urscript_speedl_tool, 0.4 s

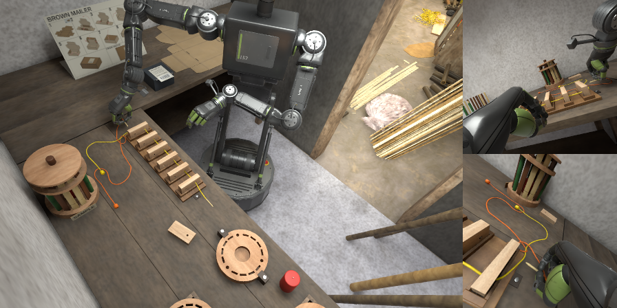R -389 969 926, 6 100 -7, -74 0 -67, 0, tips 18 38 106, 19 52 107, 6 45 63, -11 42 56, -22 41 51. L -94 925 903, -56 78 -29, 44 58 69, 0, tips 16 -41 124, 24 -50 125, 6 -50 125, -10 -41 60, -22 -40 55. Base. Camera 1001, 7 77 63, 100 -9 0

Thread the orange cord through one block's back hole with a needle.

speedl(in_tool([0.033, 0.002, 0.008, 0.00, 0.00, 0.00]), a=5) # right
rq_move(255) # right
set_thumb([0.000, 0.000, 0.000]) # right
set_index([0.000, 0.000, 0.000]) # right
set_middle([0.000, 0.000, 0.000]) # right
set_ring([0.000, 0.000, 0.000]) # right
set_little([0.000, 0.000, 0.000]) # right
speedl(in_tool([0.000, 0.000, 0.000, 0.00, 0.00, 0.00]), a=5) # left
rq_move(255) # left
set_thumb([0.000, 0.000, 0.000]) # left
set_index([0.000, 0.000, 0.000]) # left
set_middle([0.000, 0.000, 0.000]) # left
set_ring([0.000, 0.000, 0.000]) # left
set_little([0.000, 0.000, 0.000]) # left
set_base([0.000, 0.000, 0.000])
